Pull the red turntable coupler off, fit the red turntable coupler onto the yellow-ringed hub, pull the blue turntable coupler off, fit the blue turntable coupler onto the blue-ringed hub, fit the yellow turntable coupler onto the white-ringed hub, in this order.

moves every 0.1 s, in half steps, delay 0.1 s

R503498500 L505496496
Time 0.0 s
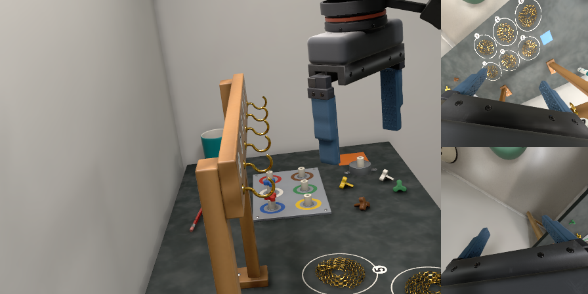C518 R663555516500600500425500434110e748410547 L532547390500600500425500434110e590501277

R503498500 L505502509500496500500
L507510530500490500500
L511520556500484500500
L511526579501480502500
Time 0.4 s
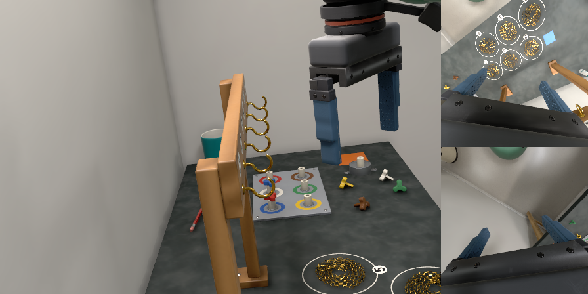C518 R663554516500600500425500434110e748410547 L533548394500600500428500430110e589506280

L513530593501478502500
L515534605500474500500
L516536609500472500460
L516540617500470500460e471554612
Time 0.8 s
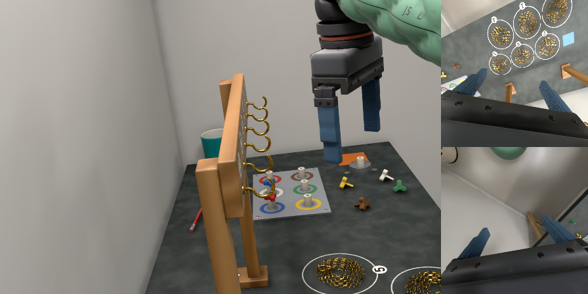C518 R662555517500600500425500434110e748410547 L535556414501600500441500419110e585527298

L517538614500470503460e467518601
L514536611500470503460e466504596
L513540609501472502460e475522604
L504540608503470500472e487538612
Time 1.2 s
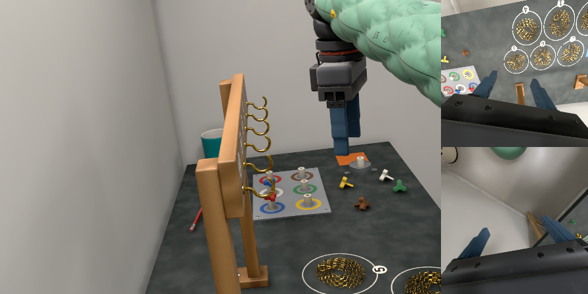C518 R663555517500600500425500434110e748410547 L538564438500600499460499409070e579534319

L494544609503470500500
L475548604501468502500
L460550596501468502500
L452552595500468500500
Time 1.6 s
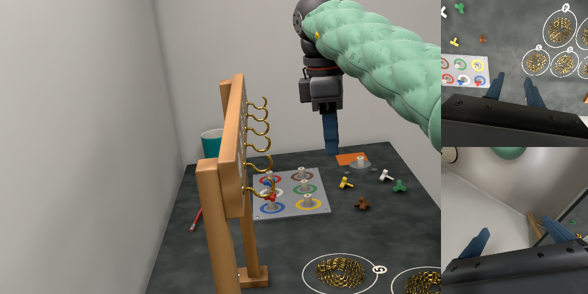C518 R663555517500600500425500434110e748410546 L534574460500600500481500402042e577541340

L450552593501468502500
L452552595501468502500
L452550589501468502500
L453550591501468502500
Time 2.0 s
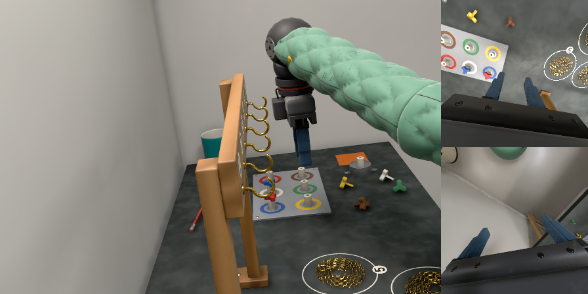C518 R663555517500600500425500434110e748409546 L524585481501600500503500400042e579546364

L456544581500470503500e513488625
L464538569500476503500
L471528550501482504500
L481520534503486503500
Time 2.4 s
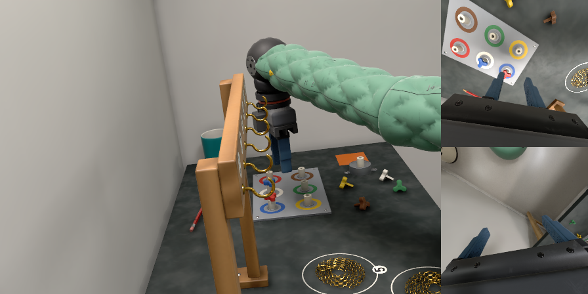C518 R663555517500600500425500434110e748410546 L516594497501600499522499403042e581545387

L487512516501492502500
hold
hold
hold
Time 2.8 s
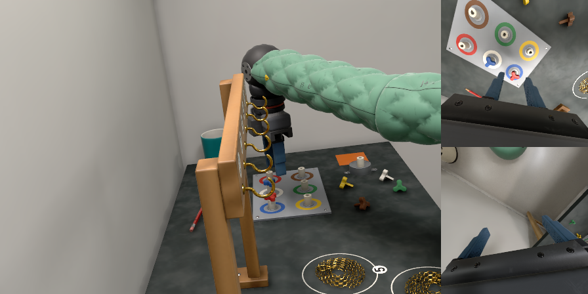C518 R663555516500600500425500434110e748409546 L513597501500600500527500404042e583544394

hold
L503496500
hold
L504494499
L504492499
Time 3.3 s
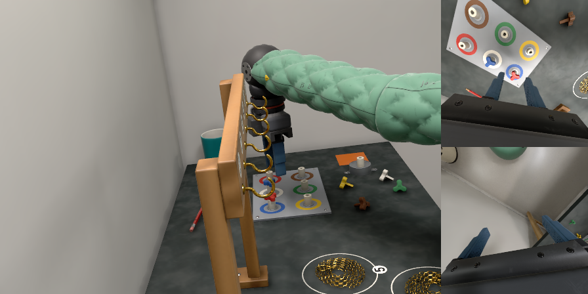C518 R663555517500600500425500434110e748409546 L513597501500600500527500404042e583544394

hold
hold
hold
L494516492500498500500
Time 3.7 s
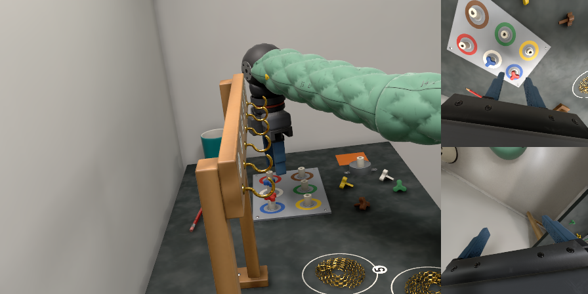C518 R663555516500600500425500434110e748409546 L513597501500600500527500404042e583544394

L484538487
L482556484500498500500
L484556487
L492548491
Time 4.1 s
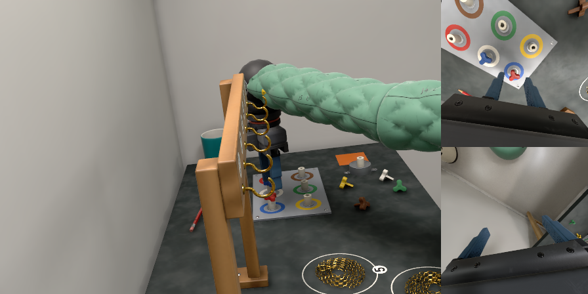C518 R663555516500600500425500434110e748409546 L510605499500600500528500404042e584545395

L499530496
L503512497
hold
L503494500
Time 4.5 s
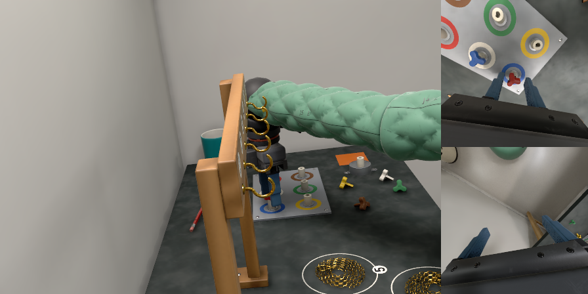C518 R663555517500600500425500434110e748409546 L509612498500600500528500404042e585547396

L503496500500500500460
L503496500500500500460
L502496499500500500460
hold
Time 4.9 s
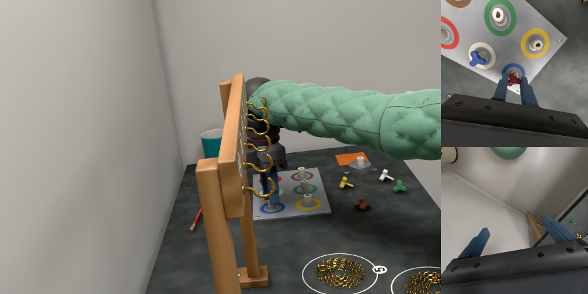C518 R663555516500600500425500434110e748409546 L509612498500600500528500404024e585547396

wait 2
L503484497
L503470497
L503452497
L504444499
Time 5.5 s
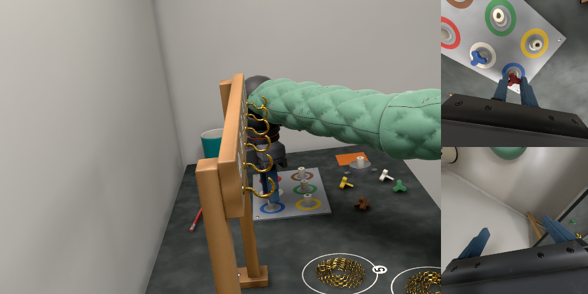C518 R662555517500600500425500434110e748409546 L509610498500600500528500404024e585547395

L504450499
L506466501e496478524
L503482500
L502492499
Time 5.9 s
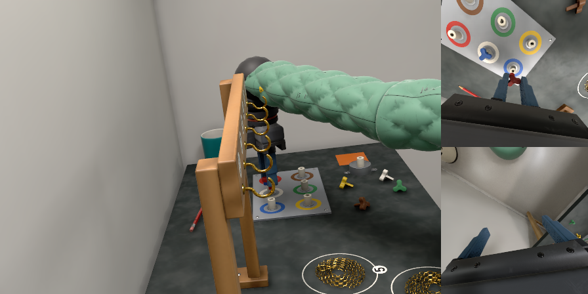C518 R663554516500600500425500434110e748409546 L509601498500600500528500404024e583545394

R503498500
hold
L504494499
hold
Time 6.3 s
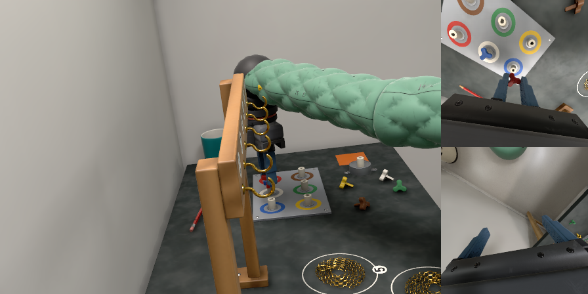C518 R663555517500600500425500434110e748409546 L509601498500600500528500404024e583544394

L504494499
L504494499
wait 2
L507496499500504500500
L510496499500512500500
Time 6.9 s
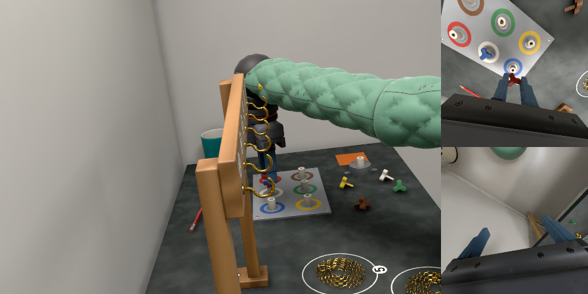C518 R663555517500600500425500434110e748409546 L509600498500600500528500404024e583544393

L517498499499526498500
L524500498495540497500
L533502499493558495500
L540500498494570492500
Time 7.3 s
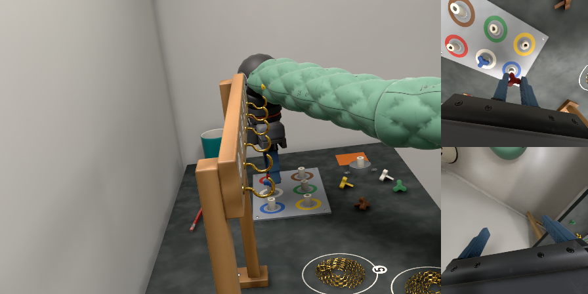C518 R663555516500600500425500434110e748409546 L512601498501600498511498401024e583544393

L546502498495580488500
L546502498494582487500
L543506498495576488500e501488526
L538506499497570487500
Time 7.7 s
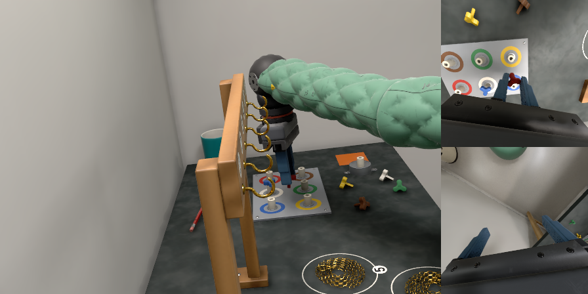C518 R663555516500600500425500434110e748409546 L520602497506600492458495410024e582544392

L531506497498556488500
L526506499498542491500
L517506499499526496500
L510502499500514497500
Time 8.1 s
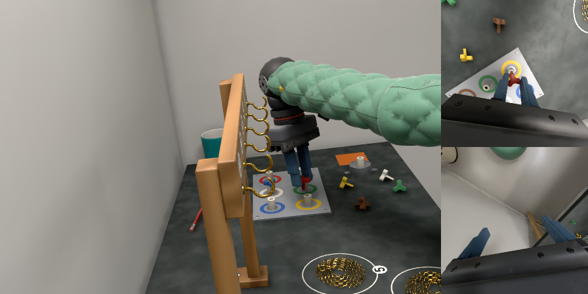C518 R663555516500600500425500434110e748409546 L526604497509599487424498435024e582543392

hold
hold
L504496499500500500500
hold
hold
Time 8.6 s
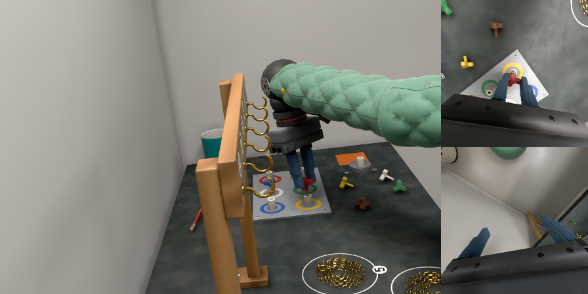C518 R663555516500600500425500434110e748409546 L527605497509599487420500440024e582543392

hold
L502496499
L500498500
hold
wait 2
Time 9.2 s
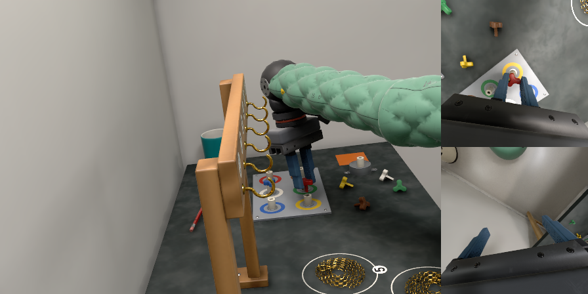C518 R663555516500600500425500434110e748409546 L527606497509599487420500440024e582543392

L504500499
L504504499500502500500
L504506499
L503504500500500500500
L503502500500494500500
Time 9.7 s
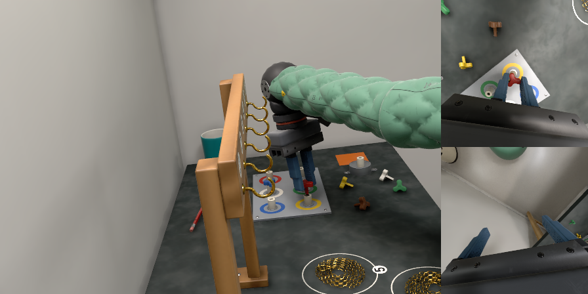C518 R663555516500600500425500434110e748409546 L527607497509599487419500441024e582544392

L503500500501490502500
L504500499501502502500
L504502499500516500500
L504504499496510498500
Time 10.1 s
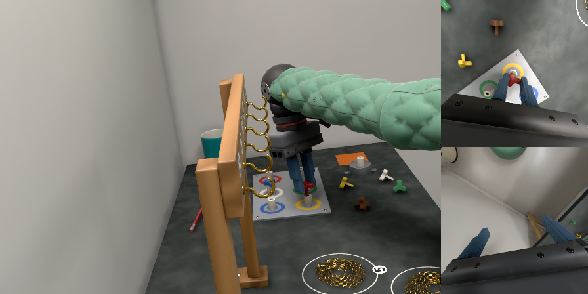C518 R663554516500600500425500434110e748409546 L527608497510599487421500439024e583544392

L503500500495496497500
L503498500501494502500
L503500500509498508500
L502500499507500505500
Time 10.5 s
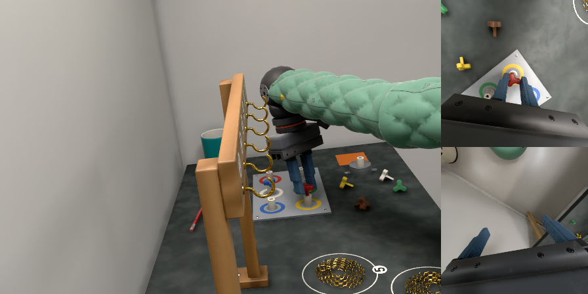C518 R663555517500600500425500434110e748409546 L527609497510598485419500441024e583544393

L502502499499500498500
hold
L504500502
hold
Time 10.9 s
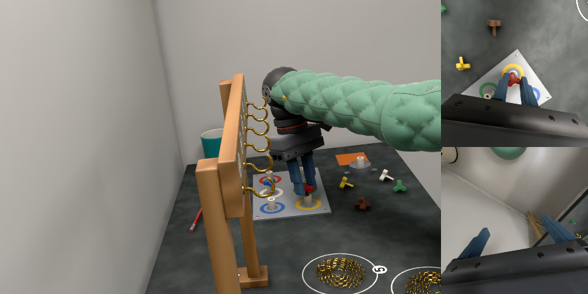C518 R663554516500600500425500434110e748409546 L527609497510599487419500441024e583545393

L503496500
hold
L504498499
L503504497
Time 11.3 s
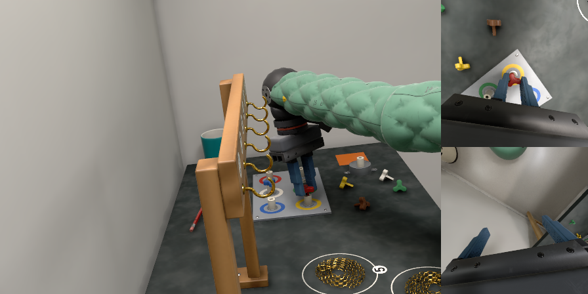C518 R663555516500600500425500434110e748409546 L527610497509599486419500441024e583545393

L503510497
L503514497
L504516499
L504516499
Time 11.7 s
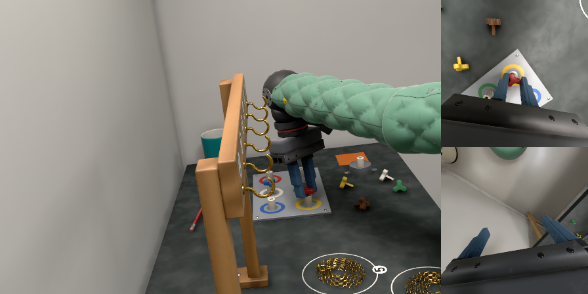C518 R663554516500600500425500434110e748409546 L527611497509599487419500441024e583545393

L504512499
hold
L503504497
L503500497
L503498497
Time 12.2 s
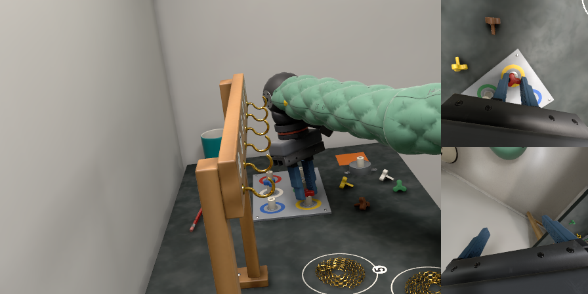C518 R663555516500600500425500434110e748410546 L527612497509599487419500441024e584546393

hold
hold
L504494499
hold
hold
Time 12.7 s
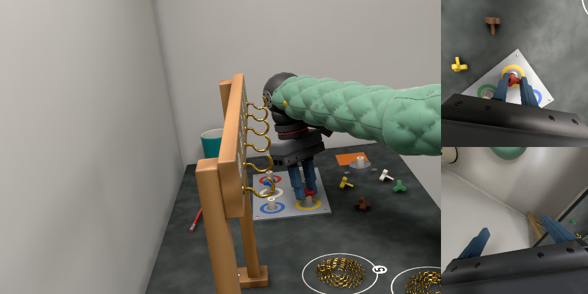C518 R663555517500600500425500434110e748409546 L527612497509599487419500441024e584546393

hold
L504494499500500500518
hold
hold
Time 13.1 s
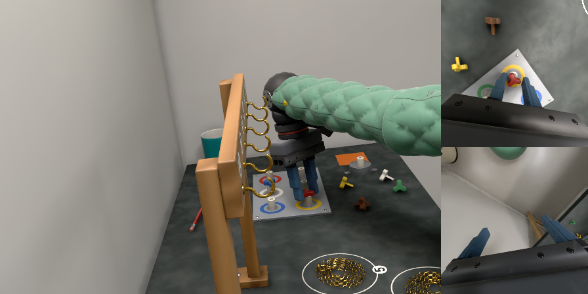C518 R663554516500600500425500434110e748409546 L527612497509599487419499441041e583546392

hold
hold
L501484502
L498468504
L482460523503496503500
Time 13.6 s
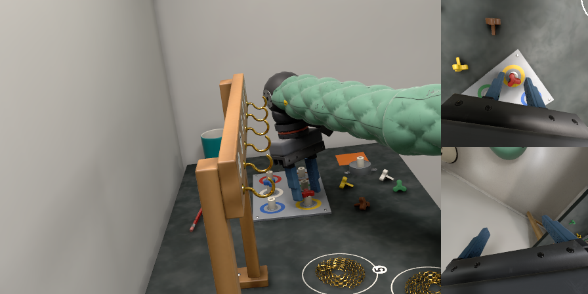C518 R663555516500600500425500434110e748409546 L527611497509599487419500441042e583546393

L466466544508494506500
L453476563512492508500
L447490568512492511500
R503498500 L453496563512494511500
